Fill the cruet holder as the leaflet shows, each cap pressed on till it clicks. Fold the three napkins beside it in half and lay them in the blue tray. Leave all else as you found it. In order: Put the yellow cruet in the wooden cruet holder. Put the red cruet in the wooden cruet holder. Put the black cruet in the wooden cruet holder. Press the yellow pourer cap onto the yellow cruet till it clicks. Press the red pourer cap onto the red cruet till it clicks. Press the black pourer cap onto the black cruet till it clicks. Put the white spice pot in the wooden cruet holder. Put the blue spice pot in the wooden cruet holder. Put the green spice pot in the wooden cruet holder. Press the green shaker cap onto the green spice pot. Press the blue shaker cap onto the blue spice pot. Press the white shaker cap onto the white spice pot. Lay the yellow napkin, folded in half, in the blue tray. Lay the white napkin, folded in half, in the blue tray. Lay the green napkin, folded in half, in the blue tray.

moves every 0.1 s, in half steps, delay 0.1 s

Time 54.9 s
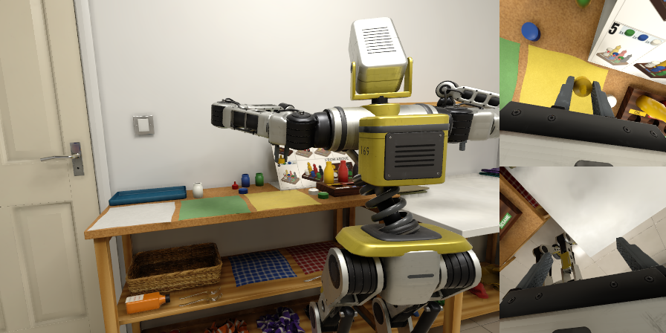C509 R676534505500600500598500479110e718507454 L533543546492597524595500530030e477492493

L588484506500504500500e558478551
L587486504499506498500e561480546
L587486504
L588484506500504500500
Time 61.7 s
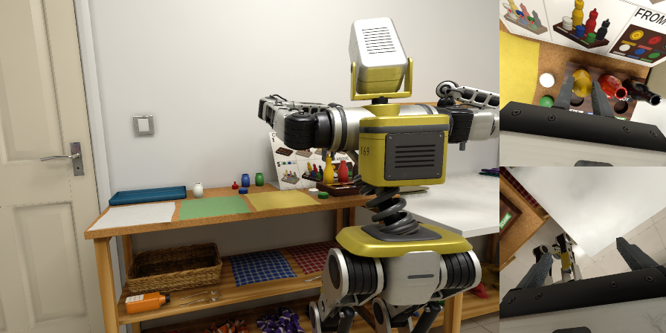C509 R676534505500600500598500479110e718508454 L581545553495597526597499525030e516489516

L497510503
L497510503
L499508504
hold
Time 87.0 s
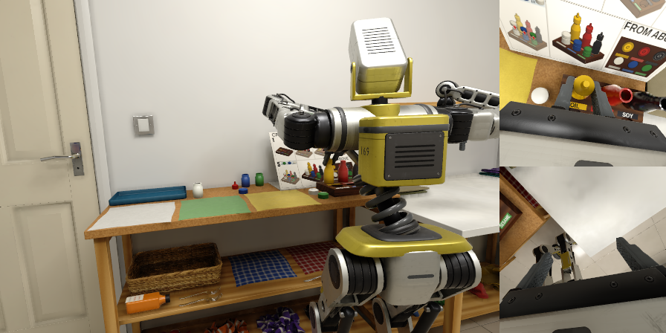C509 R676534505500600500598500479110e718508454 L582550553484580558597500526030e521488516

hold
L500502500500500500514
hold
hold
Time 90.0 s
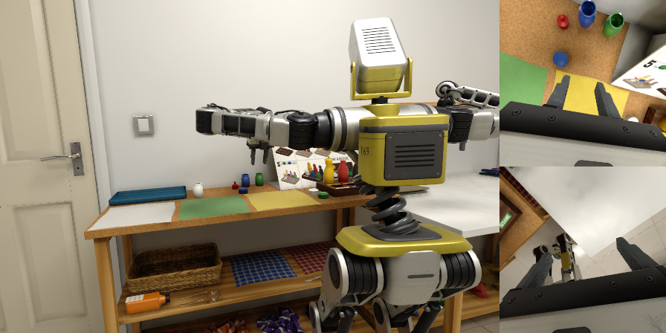C509 R676534505500600500598500479110e718508454 L500547549489593534595500532044e463500472

L427534534496498499500
L437540545e503506510
L448546554e510502526
L456548560e517502539
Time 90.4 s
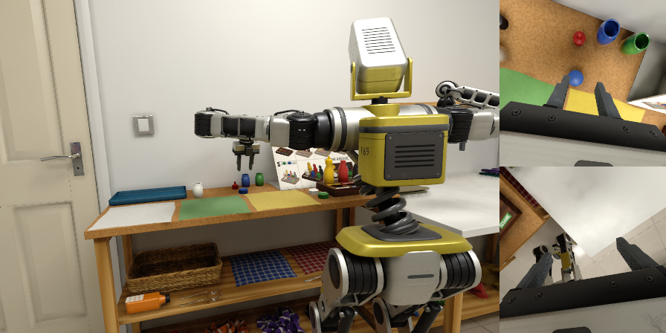C509 R676534505500600500598500479110e718508454 L487554557489594532595500532044e463501472

L461548563
L468542557
L473536548
L482526535
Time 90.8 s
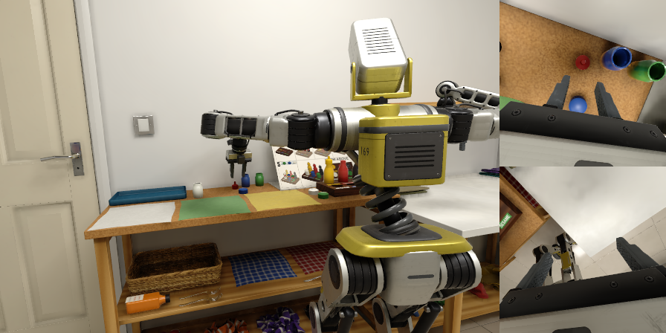C509 R676534505500600500598500479110e718508454 L478565570489594532595500532044e468503483

L488516523
L495508512
L499502504
hold
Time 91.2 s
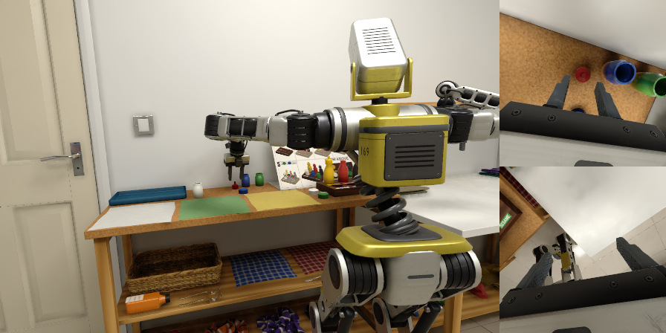C509 R676534505500600500598500479110e718508454 L476567573489594532595500532044e469504485

hold
hold
L499504503
L499510503
L499516504
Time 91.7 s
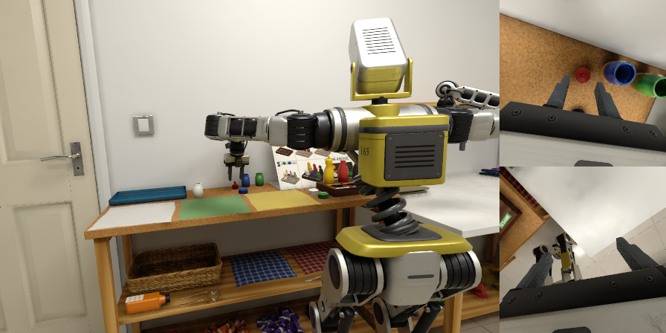C509 R676534505500600500598500479110e718508454 L476568573489594532595500532044e470505486

L498520507
L496522508
L498524507
L498522507
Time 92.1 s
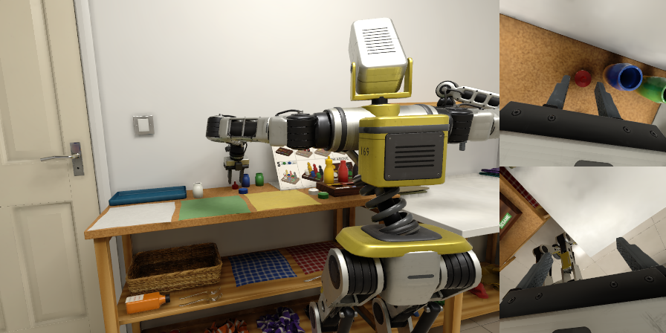C509 R676534505500600500598500479110e718508454 L476572575489594532595500533044e471506487

L498522507
L498518507
L498516507
L499512504
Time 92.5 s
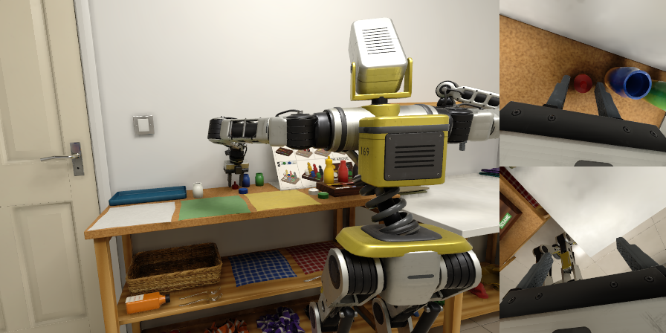C509 R676534505500600500598500479110e718508454 L475576576489594532595500532044e472508489

L499508503
hold
hold
hold
L500500500500498500460
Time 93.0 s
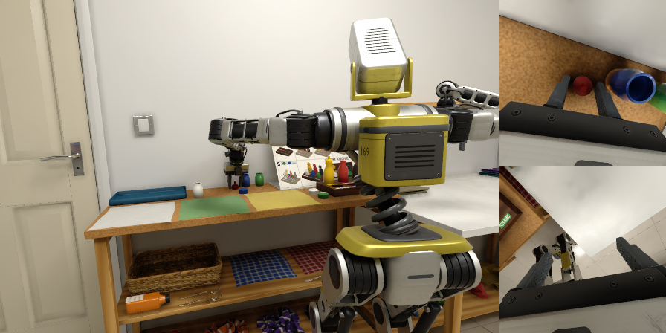C509 R676534505500600500598500479110e718508454 L475577577489594532595500532044e472509490

L500500500500498500460
L500500500500500500470
hold
hold
hold
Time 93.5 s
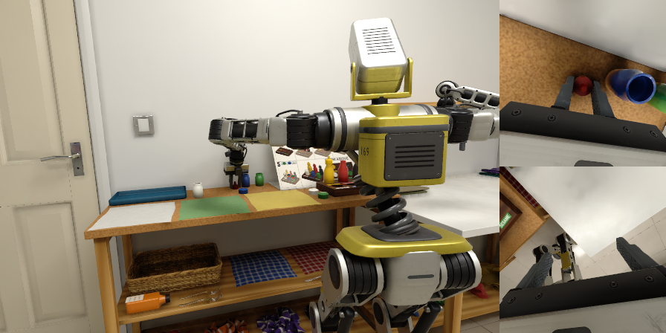C509 R676534505500600500598500479110e718508454 L475577577489594532594500533030e472508490

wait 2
L499480498
L501458497
L503434495
L508422491
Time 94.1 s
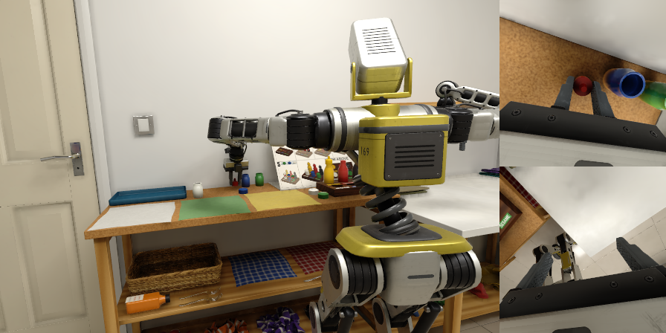C509 R676534505500600500598500479110e718508454 L475569576489594532594500533030e471506488

L526426475497500499500
L544440459
L558456450496502499500
L563464446
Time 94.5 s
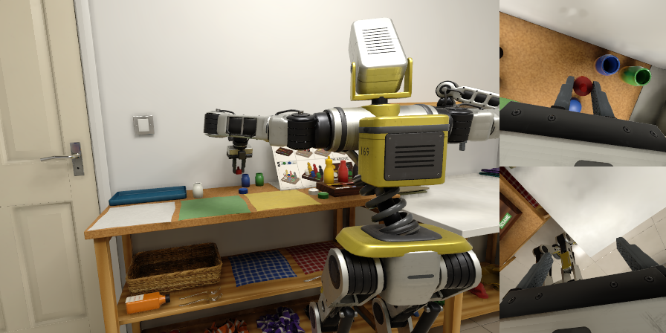C509 R676534505500600500598500479110e718508454 L484556569489594531595500532030e468501483

L566470443496502499500e491480480
L568470443495504497500
L568470445
L570472450495502497500
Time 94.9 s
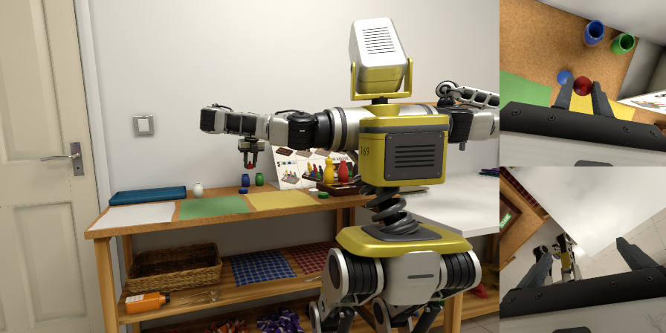C509 R676534505500600500598500479110e718508454 L498549557491595529595500531030e467498479

L575472457
L581472464496502499500
L585474471493502498500
L586478481493504498500
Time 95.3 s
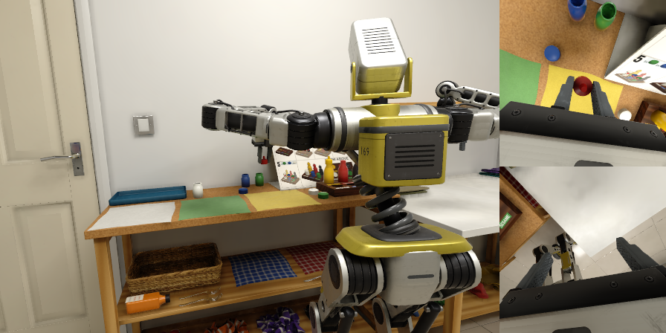C509 R676534505500600500598500479110e718508454 L515543549492596526596500530030e469494483

L589480490495504497500e537470545
L589480497495502497500
L590480500495502497500
L591482502495502497500
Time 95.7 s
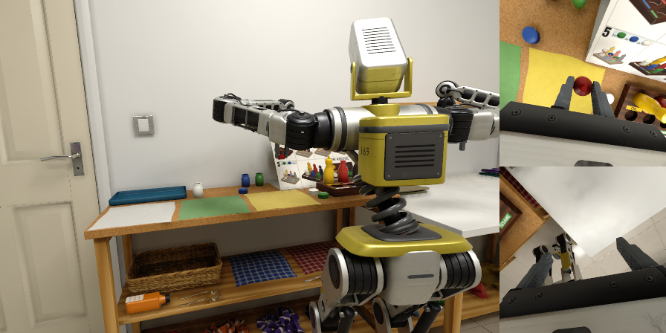C509 R676534505500600500598500479110e718508454 L532539548493597523596500528030e476489490

L589482503495502497500
L589482503495502497500
L589482503496504499500e570476543
L592484504496504499500e574478539
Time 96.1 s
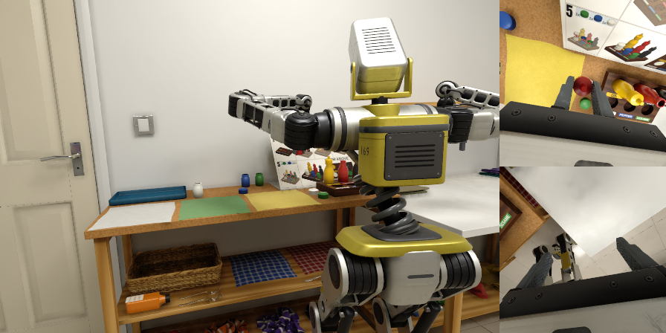C509 R676534505500600500598500479110e718508454 L553535548495598518597500526030e493484504

L590484507495502497500e577484536
L589488509495502497500e577490532
L588492514495502497500
L590498518
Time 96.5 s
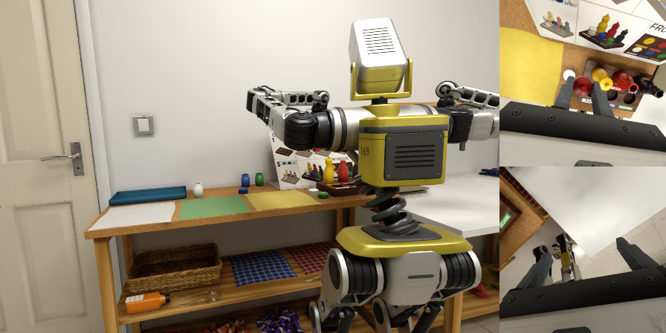C509 R676534505500600500598500479110e718508454 L573532550496599514597500524030e510481511

L589504522496500499500
L586508527496500499500
L586512527495500497500
L579518525
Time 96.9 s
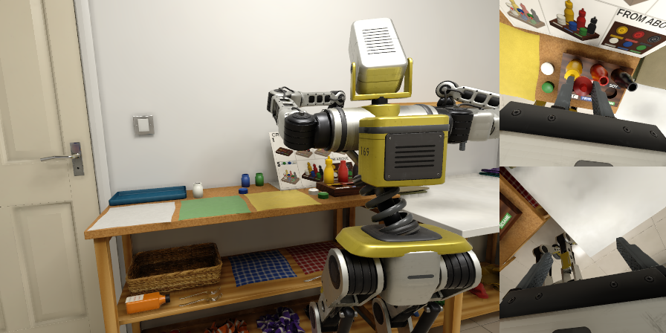C509 R676534505500600500598500479110e718508454 L592534556497599510597500525030e530484516

L554534518499500498500
L526550510
L508546504
L500532500
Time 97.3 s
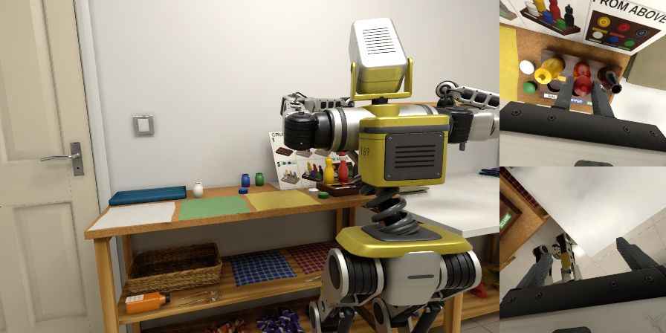C509 R676534505500600500598500479110e718508454 L599542558498599510597500525030e538489517

L500516500
hold
L500500500
hold
hold
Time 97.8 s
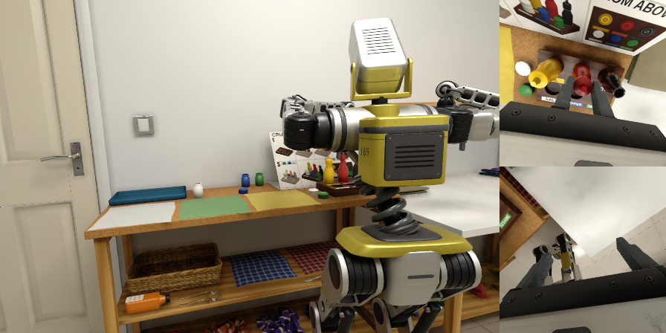C509 R676534505500600500598500479110e718508454 L599545558498599510597500525030e538490518

L498502501
L498504501
hold
L500502500
L501502497
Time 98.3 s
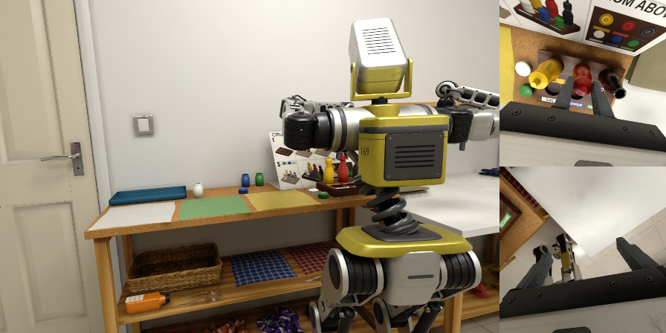C509 R676534505500600500598500479110e718508454 L599545558498599510597500525030e537490518

L503502495
L503500495501502502500
L501500496505502503500
L501500496509500503500
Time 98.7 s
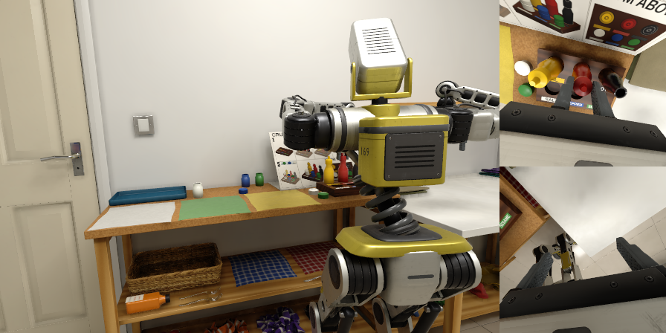C509 R676534505500600500598500479110e718508454 L599545558497599510597500524030e537490518

L499500498513500502500
L499502498516500503500
L501504497518500503500
L502502499516500505500
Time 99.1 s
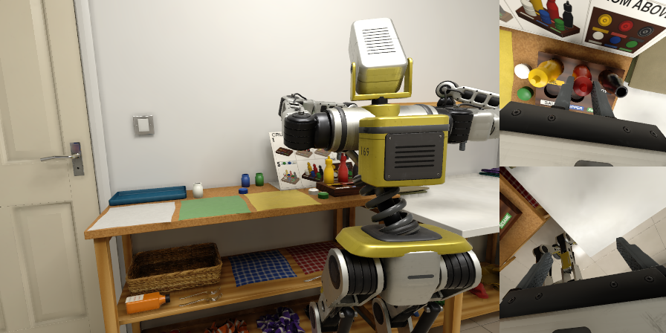C509 R676534505500600500598500479110e718508454 L599546557495598521597500524030e536488517

L500502500516500503500
L500504500513500502500e501484496
L498504501509500503500
L501504502505500503500
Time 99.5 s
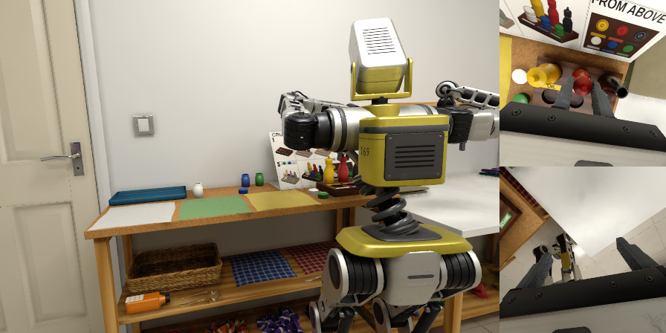C509 R676534505500600500598500479110e718508454 L599546557492595531597500524030e536485516

L500506500
L500508500
L500508500
L500508500
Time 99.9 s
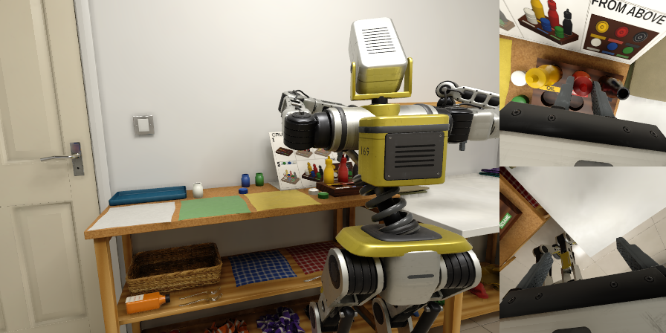C509 R676534505500600500598500479110e718508454 L600547557492594533597500524030e537485516

L500510500
hold
L501500502500500500500
L500500500
hold
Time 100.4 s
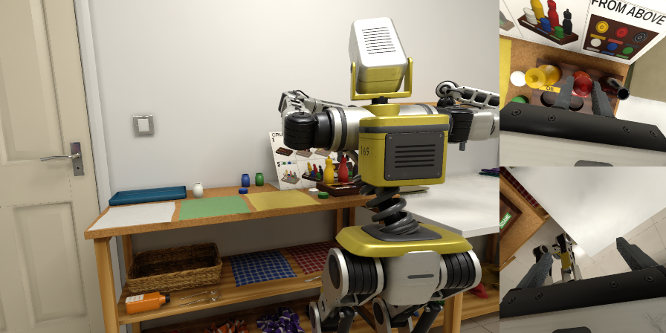C509 R676534505500600500598500479110e718508454 L600547557492594533597500524030e537485516

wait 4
L500504500
L500506500
L500508500
L500512500498500501500
L500514500
L500518500
L498520501
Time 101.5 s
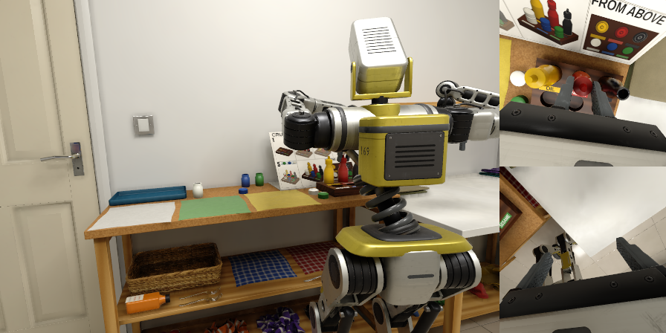C509 R676534505500600500598500479110e718508454 L600547557492594534597500524030e537485516

L498524501
L498524501
L498528501
L498530501
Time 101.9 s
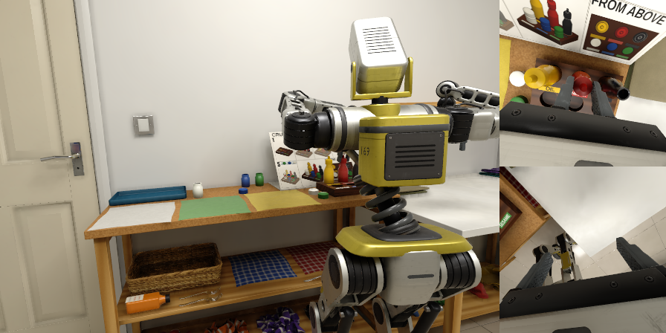C509 R676534505500600500598500479110e718508454 L600548557492594534597500524030e537485517

L500532500
L500528500
hold
hold
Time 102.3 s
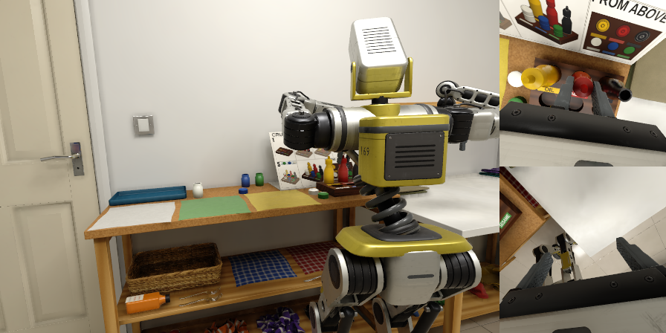C509 R676534505500600500598500479110e718508454 L600549557492594534597500524030e537486517

L497520499
L497514499
L498508501
L498502501
L499496498
L499494498
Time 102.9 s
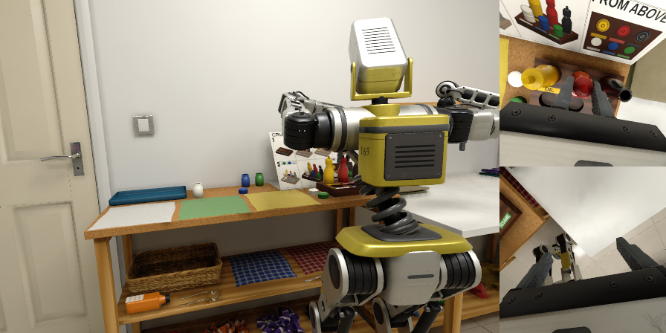C509 R676534505500600500598500479110e718508454 L600549557492594533597500524030e537486517

L500492500
hold
hold
hold
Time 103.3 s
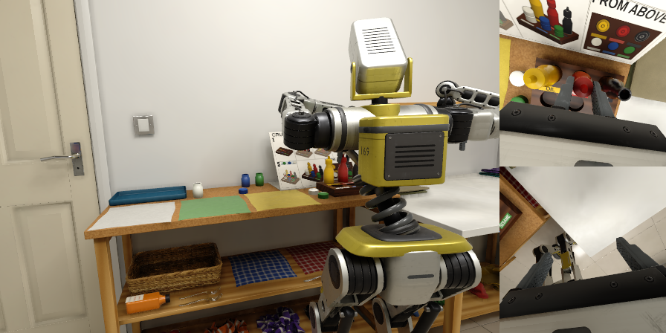C509 R676534505500600500598500479110e718508454 L599548557492594533597500524030e537486517

L500502500
L500504500
L500506500
L500506500
hold
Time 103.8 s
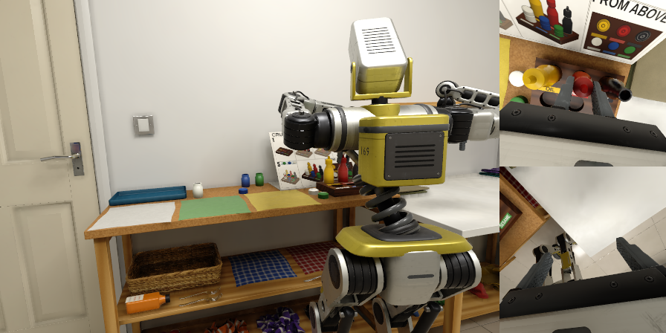C509 R676534505500600500598500479110e718508454 L599549557491594533597500524030e537486517

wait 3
L500502500
hold
hold
L500502500500500500514
hold
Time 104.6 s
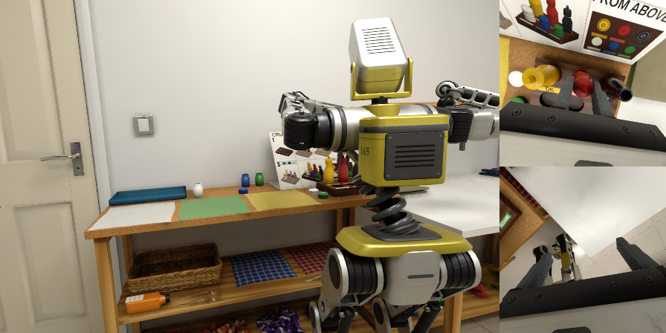C509 R676534505500600500598500479110e718508454 L599549557491594533597500524034e537486517

hold
hold
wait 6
L502482493
L502460487
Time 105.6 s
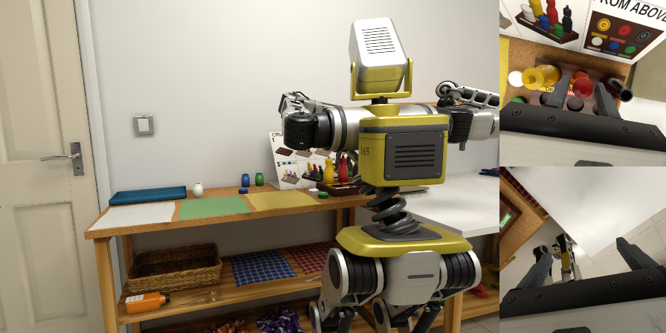C509 R676534505500600500598500479110e718508454 L599549557491594533597500524044e537486517

L502436479
L495428472
L467444475500498500500
L433470481500496500500
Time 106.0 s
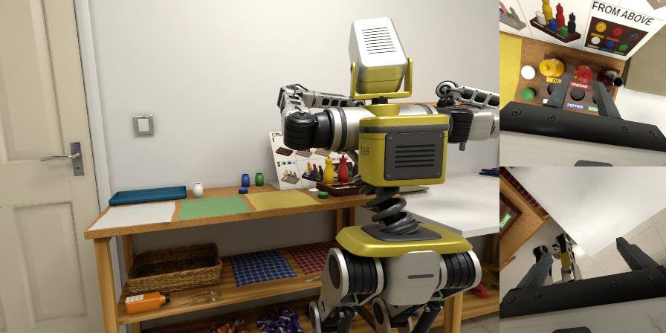C509 R676534505500600500598500479110e718508454 L597535552491594533597500525044e533478514

L413490484500496500500
L409498485503496501500
L408500487503496501500
L408500487501496502500e416494474
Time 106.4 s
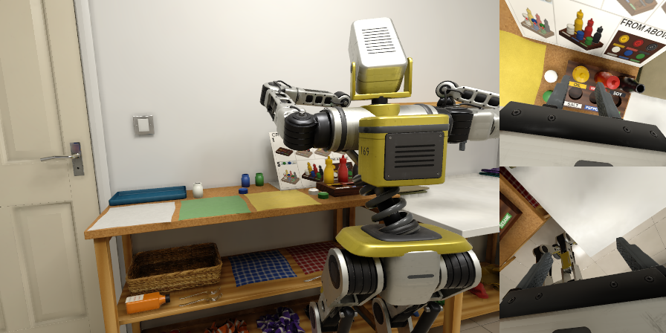C509 R676534505500600500598500479110e718508454 L578534548490593534596500527044e514477510

L410500487500496500500e419496469
L412500486500496500500
L410500487501496502500
L408500487501496502500
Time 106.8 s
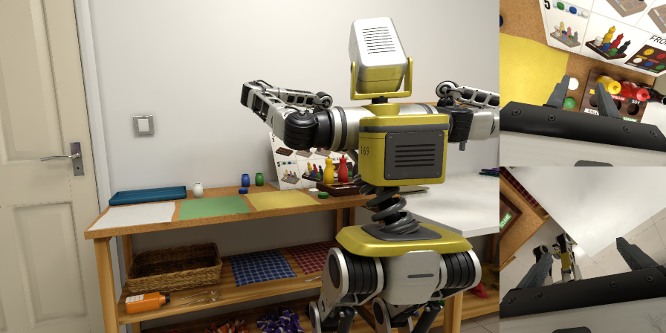C509 R676534505500600500598500479110e718507454 L561534546490593535595500530044e501477505

L409502491503496501500
L408504494503494501500
L408506496501494502500
L410508500500492500500e441522447
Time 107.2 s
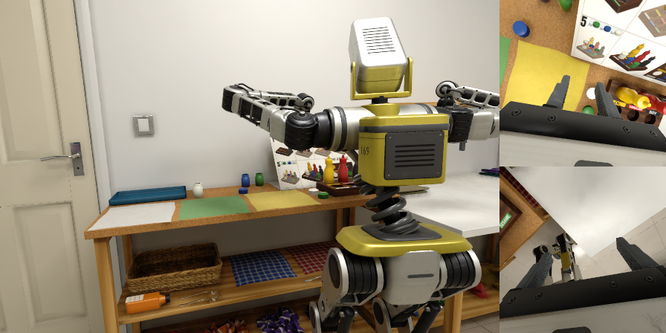C509 R676534505500600500598500479110e718507454 L539534544488593536594500533044e481482493

L408510502500492500500e447522446
L408512502501492502500
L409514504501492502500
L409512506501492502500
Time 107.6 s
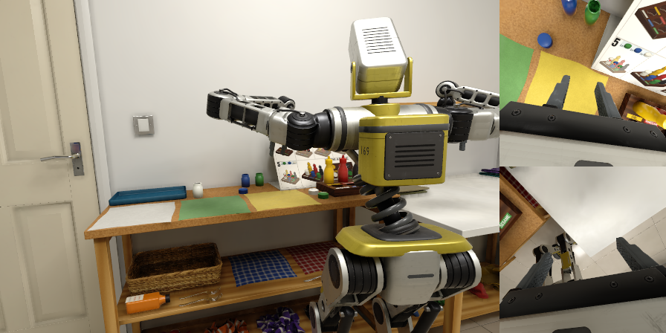C509 R676534505500600500598500479110e718507454 L519537544485592535592500539044e470488481

L409512504501492502500
L409514504501492502500
L409514504500492500500
L409512504502492499500
